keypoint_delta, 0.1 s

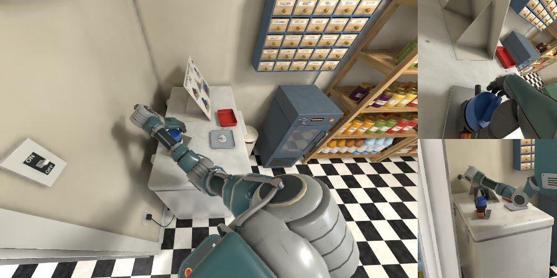R -189 549 491, -1 100 1, 72 0 70, 87, tips 15 -4 124, 21 98 125, 4 98 125, -13 98 122, -28 99 105. Base. Head -40 50. Camera 651, 0 77 64, 100 0 0

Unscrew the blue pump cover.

R499499501493501541515499458t500509500i500491500m500491500r500493500l500493503 B500500500
